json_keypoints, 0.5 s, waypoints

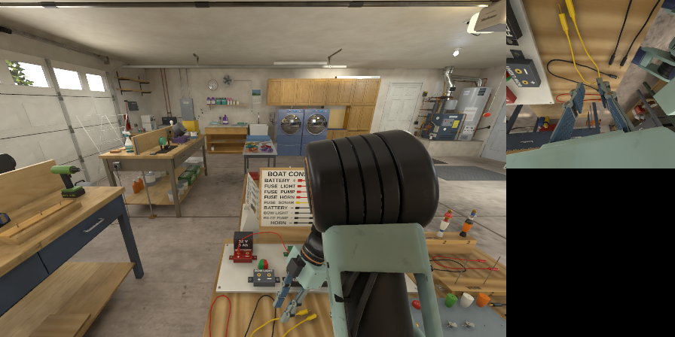R 372 51 117, -15 40 -91, -93 -37 -1, 30. Base. Camera 13 136 684, 94 1 -34, 1 -100 0
{"arm": {"points": [390.2, 3.7, 226.0, 395.7, 60.6, 117.5, 348.8, 42.2, 117.2]}, "base": [0.0, 0.0, 0.000]}

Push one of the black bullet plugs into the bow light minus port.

{"arm": {"points": [330.6, -58.8, 196.2, 346.6, 21.7, 105.1, 296.6, 15.7, 105.0]}, "base": [0.2, -0.4, 0.000]}
